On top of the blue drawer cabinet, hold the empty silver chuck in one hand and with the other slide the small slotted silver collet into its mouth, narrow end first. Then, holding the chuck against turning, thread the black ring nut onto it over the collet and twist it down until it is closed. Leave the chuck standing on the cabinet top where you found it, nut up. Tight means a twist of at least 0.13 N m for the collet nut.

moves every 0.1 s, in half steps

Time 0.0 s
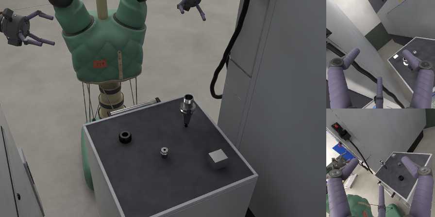C542 R412653512597514478478500402102e357593596 L541660577516507401402513485102e481590666

R500496503 L500498503
R505500503500500503500 L498498501500502500500
R512506506498498507500 L493498501501504502500
R525516508494496515500 L485498497503508503500
R540530514489492524500 L472500491505514506500
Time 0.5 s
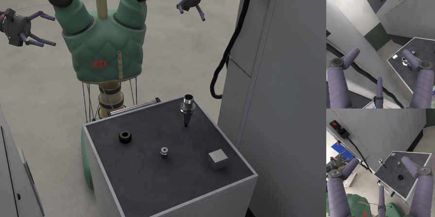C542 R414654512596517479479499402102e358593596 L540660577514508401402513487102e481590666

R552542517485490533500 L460502486508520509500
R562550519482486538500 L451504481512526511500
R568552520479484540500 L446508474513530513500
R568552520476482540500 L445510470516532513500
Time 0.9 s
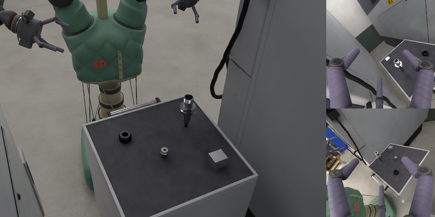C542 R423662514593534483487486402102e361592596 L533661574501514401400507500102e482589668

R568552520473482540500 L448514468516534513500
R565552519472482538500 L452518467517534512500
R565552519472480538500 L458522464519534510500
R564550518472480536500 L463526461519532510500
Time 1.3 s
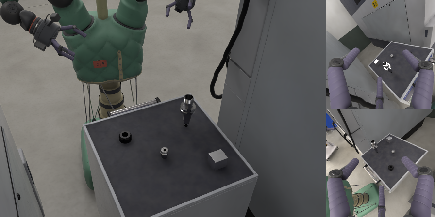C542 R434671517585551486503470405102e365591596 L524664568481523404402499519102e490589668

R564550518471478534500 L467530457520532509500
R561548518470478532500 L471534454522530508500
R561548518468476531500 L477538452523530507500
R561546518468476531500 L480540450525528505500
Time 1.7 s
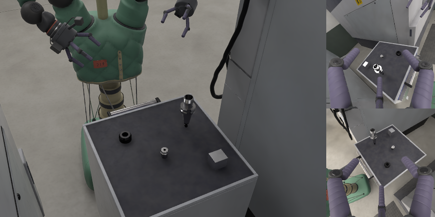C542 R444680520575564487521457412102e369591594 L520670560464532413407491536102e502589662

R561548518467474529500 L484544446525528503500
R559546516466474528500 L487546443526526500500
R559546516465474526500 L489552439529526497500
R559546516466474525500 L490554436529524494500
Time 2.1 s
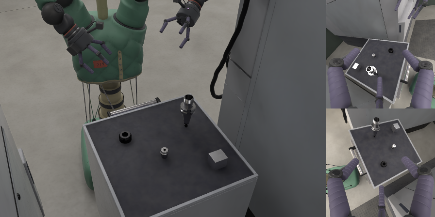C542 R455688522566573484541447426102e375592591 L518677550450544425414484548102e515591651

R559546516465472523500 L489556432530522489500
R559546516465472523500 L489558429528520487500
R559546516465472521500 L489562426527518483500
R559544516464472519500 L489564424528518480500
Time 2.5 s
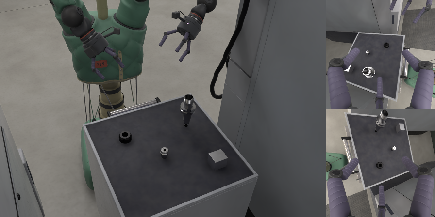C542 R465696524559578479559441445102e383593587 L516688539445559441419480555102e523595637

R559546516464470519500 L490566421525514477500
R559546516463470517500 L490566418524512475500
R561546518463470515500 L489568416521508472500
R562546516463470515500 L489568416520506471463
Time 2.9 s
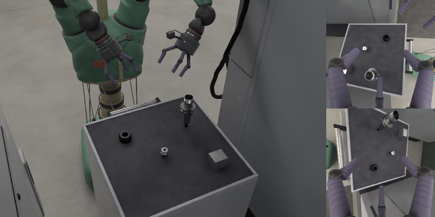C542 R475704526555579472573439469102e392596583 L515699525449574455421482559102e527601620

R564544518462470513500 L490568415516504469500
R565544517463468512500 L492568414513502469500
R568546517462468510500 L492568414509500470500
R568546517462468507500 L490566415507498471500
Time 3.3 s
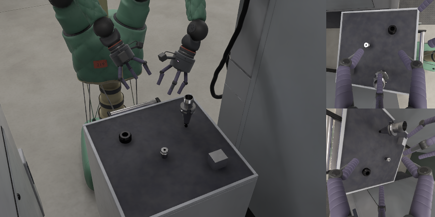C542 R486713529554577466581441495102e402601580 L514711511462585463420490560078e525608604

R571548517460468504500 L490566415504496471500
R572548519461468503500 L492566414500494472500
R574550518462468500500 L492570417497494471500
R574550518460470499500 L491574419496494473500
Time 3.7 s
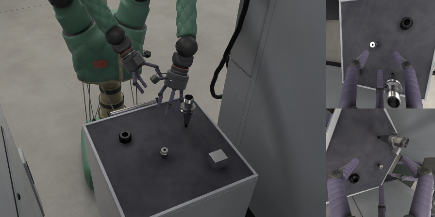C542 R498721531559570460581445522102e413609577 L513723497477590464418502558065e521617590

R577552512459470494500 L491578425495494475500
R579552505458472493500 L494582433494492477500
R579550495460474489500 L495580443494492479500
R574544486461478487500 L497574456495494484500
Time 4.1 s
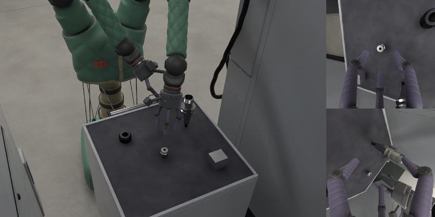C542 R511730532568559455574451547102e425620574 L512736484490592462418514555065e516629579

R561534484469484487500 L498560468496494488500
R544524485476488489500 L498542481495496491500
R525512490 L497522490
R509504495492496496500 L497508497
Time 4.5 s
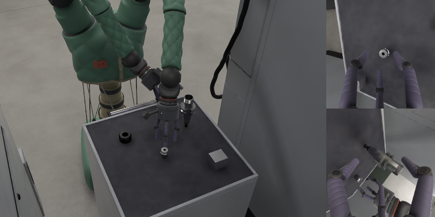C542 R520736529574548453566455560102e431631570 L512745480496591459417520552065e514636575

hold
hold
hold
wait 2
R496494501 L497494503
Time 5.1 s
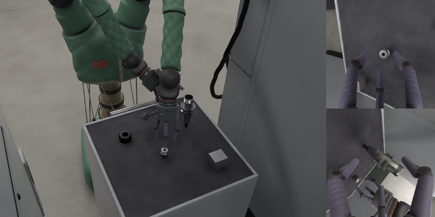C542 R520736529575546453566456561102e431632570 L512745480497591459417520552065e514637575

R496492501 L495494504
hold
hold
hold
hold
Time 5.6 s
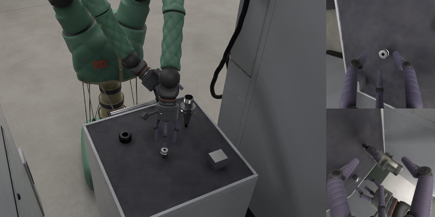C542 R520735529575546453566456561102e431632570 L511745480497591459417520552065e514636575

R506502495 L497502500
R517508489500500500488 L496508495502500499488
R535520477 L494522489
R549528468 L493534485
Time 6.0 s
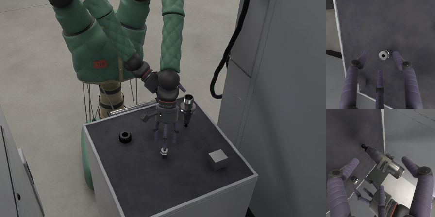C542 R523737526575547453566456561102e433634569 L511747479497591460417520552059e513638574

R553532464 L493540485500500500500
R550528467 L496538485
R538520477 L497526490
R524512485 L497516493
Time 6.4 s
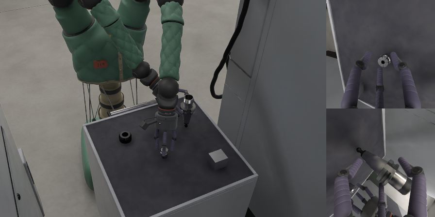C542 R532743521575547453566456561090e439641568 L511754476497591460417520552053e513644571

R511504494
hold
hold
R498496501500500500469 L498496501500500500474
hold
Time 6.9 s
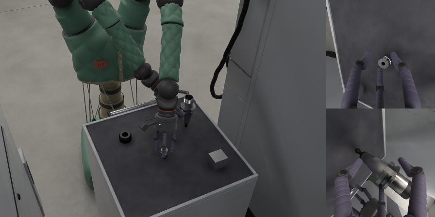C542 R533743520575546453566456561090e440643567 L510755476497591460417520552053e512645571

hold
hold
hold
hold
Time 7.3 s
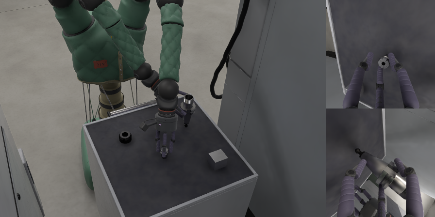C542 R533743520575547453566456561073e440643567 L511755476497591460417520552039e512646571

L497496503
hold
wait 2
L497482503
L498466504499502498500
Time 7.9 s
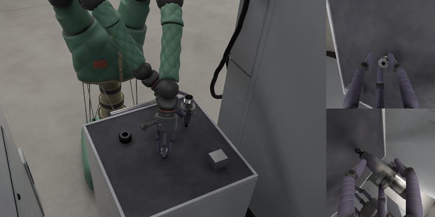C542 R533743520575547453566456561073e440643567 L510754476497591460417520552038e512645571

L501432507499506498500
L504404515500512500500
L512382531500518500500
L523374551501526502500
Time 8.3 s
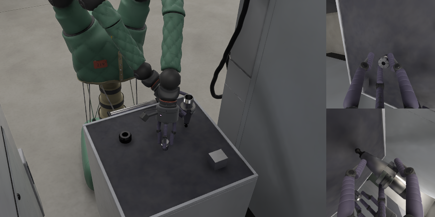C542 R533743520575547453566456561073e440643567 L511744477495591459419521555038e514636575

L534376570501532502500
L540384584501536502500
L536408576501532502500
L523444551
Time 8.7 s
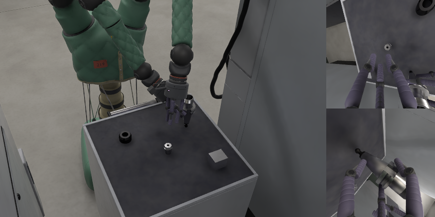C542 R533743520575547453566456561073e440643567 L518723489488591461431521570027e520620587

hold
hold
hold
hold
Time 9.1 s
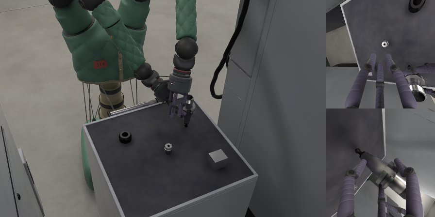C542 R533743520575547453566456561073e440643567 L519721492485591462434520573027e521618589

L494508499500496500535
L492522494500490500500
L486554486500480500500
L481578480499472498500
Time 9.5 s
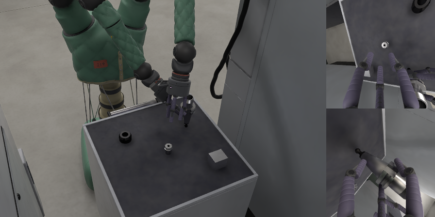C542 R533743520575547453566456561073e440643567 L518726490488591461430520568051e520620587

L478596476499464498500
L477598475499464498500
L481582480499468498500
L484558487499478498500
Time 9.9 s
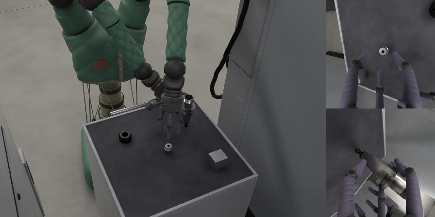C542 R533743520575547453566456561073e440643567 L515741486496591460418520554062e517630581

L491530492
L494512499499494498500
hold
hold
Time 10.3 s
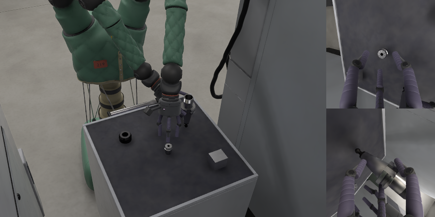C542 R533743520575547453566456561073e440643567 L514745486498591459416520550062e516633579

hold
hold
L498508494
L498520488500500500491
L499540480
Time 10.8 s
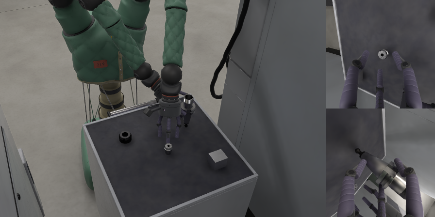C542 R533743520575547453566456561073e440643567 L514746485498591459416521550062e516635578

L498550476
L498546478
L496532485
L498514494
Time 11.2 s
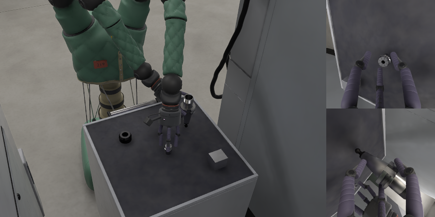C542 R533743520575547453566456561073e440643567 L514754481498591460416520550053e515642574

hold
hold
L497498503500500500474
hold
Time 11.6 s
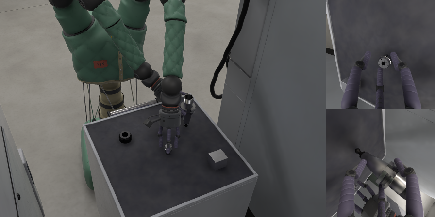C542 R533743520575547453566456561073e440643567 L514755481498591459416520550053e515643574

hold
hold
hold
hold
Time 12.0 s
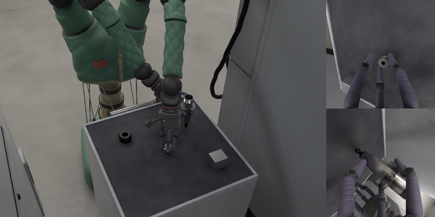C542 R533743520575547453566456561073e440643567 L514755481498591459416520550036e515643574

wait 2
L498484501
L497468503500502500500
L498438504500506500500
L500412510500512500500
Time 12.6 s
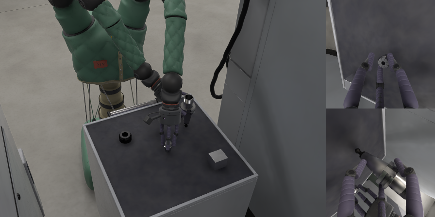C542 R533743520575547453566456561073e440643567 L514749481497591459417520552036e515640575

L509388524500518500500
L517378540500526500500
L527376558500532500500
L532380572500538500500
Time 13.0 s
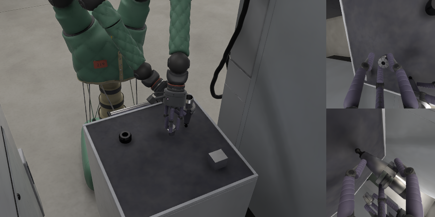C542 R533743520575547453566456561073e440643567 L518731487492591460425521563036e518626582

L537388583501540502500
L539396589503542500500
L547410599503542500500
L549424607502544499500
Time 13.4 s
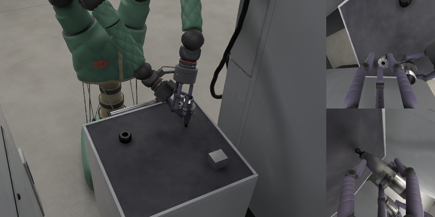C542 R533743520575547453566456561073e440643567 L524715502483591463442521579036e523613596

L551442608500540500500
L548460600500536500500
L535486575501528502500
L519506546
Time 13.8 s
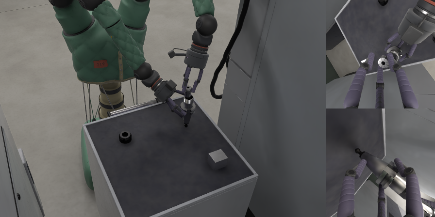C542 R533743520575547453566456561073e440643567 L532709516476591467458521588036e528606608

L506512523503510500500
hold
hold
hold
hold
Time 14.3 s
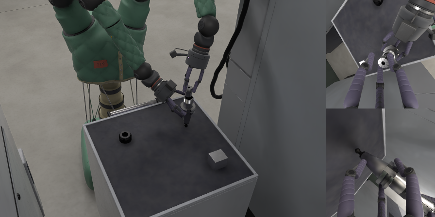C542 R533743520575547453566456561073e440643567 L532711518475592469460520590036e529606608

L500504503
L501512502
L503524503
L501530502
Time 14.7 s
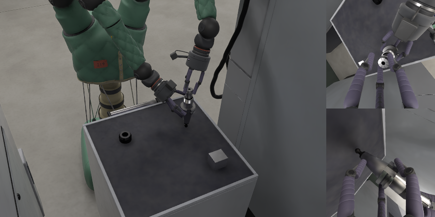C542 R533743520575547453566456561073e440643567 L533713518475592469460520590036e529607608

L500532503
L497530503
L497520503
L498512501500500500517
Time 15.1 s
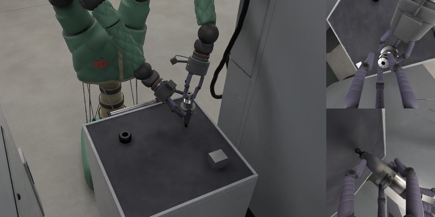C542 R533743520575547453566456561073e440643567 L533719518475592469460520590036e530610606

hold
hold
L497498503
hold
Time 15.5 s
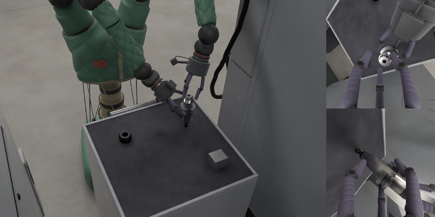C542 R533743520575547453566456561073e440643567 L533719518475592469460520590053e530611605

hold
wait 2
L497486503
L493476498500498500524
L478470479500498497500
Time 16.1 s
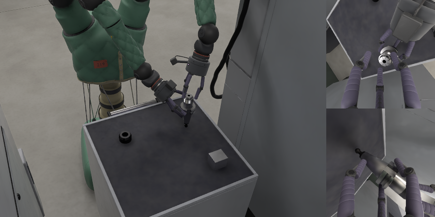C542 R533743520575547453566456561073e440643567 L533719518475592469460520590053e530610606

L458474454501496494500
L435490429501494489500
L419504413500494487500
L410516408501492486500
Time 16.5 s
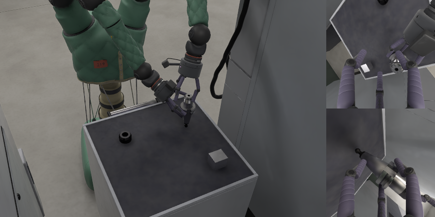C542 R533743520575547453566456561073e440643567 L525716509480593469459521589077e525611600

L402522412501492486500
L395530425506492488500
L386538443510492487500
L381546468516492487500
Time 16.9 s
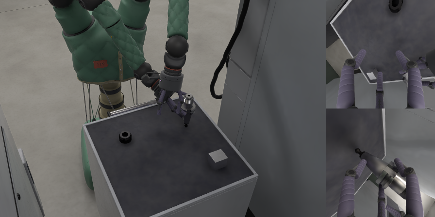C542 R533743520575547453566456561073e440643567 L509721495488595471456521588077e516616588

L377550489520492489500
L377554510524492491500
L380558523526492491500
L380562530528492490500
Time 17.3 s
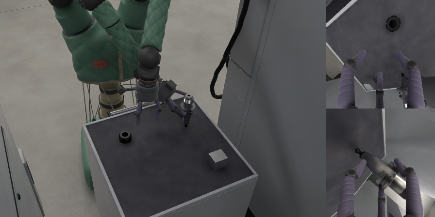C542 R533743520575547453566456561073e440643567 L489731495494598483453512588077e503623578

L387566532526492491500
L407574529523494494500
L432580521519496495500
L462572513
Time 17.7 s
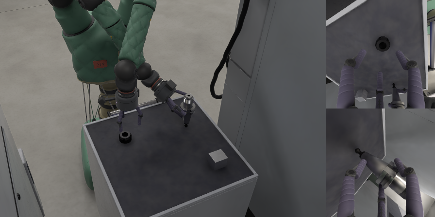C542 R533743520575547453566456561073e440643567 L473743499499600497450502587077e493632571

L481554508506498498500
L494528505
hold
hold
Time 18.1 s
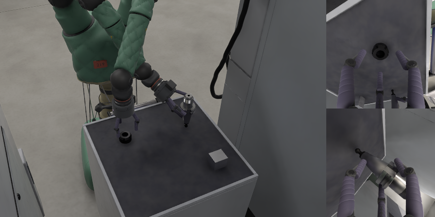C542 R533743520575547453566456561073e440643567 L471750500500600500450500586077e490637568

R498496501 L498498501
hold
hold
L498510501
L498524501500500500492
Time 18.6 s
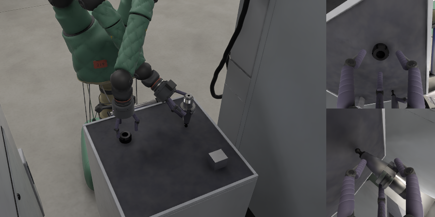C542 R533743520575547453566456561073e440643567 L471750500500600500450500586077e490637568

L498546501
L498556501
L497552503
L498536501
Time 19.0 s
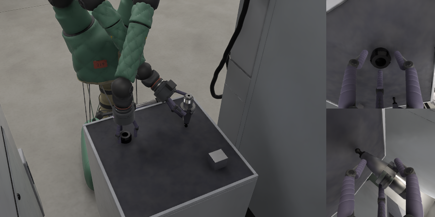C542 R533743520575547453566456561073e440643567 L471759500500600501450499586069e490643566

hold
L498506501
hold
L498498501499500498469
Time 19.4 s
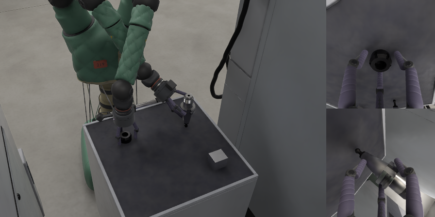C542 R533743520575547453566456561073e440643567 L471762500500600500450500586069e490645565

hold
hold
hold
hold
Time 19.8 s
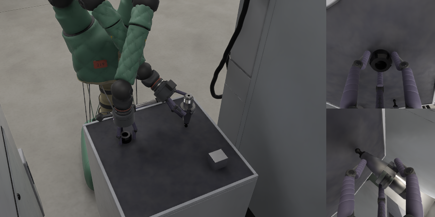C542 R533743520575547453566456561073e440643567 L471761500500600500450500586051e490645566

hold
hold
hold
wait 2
L498484504
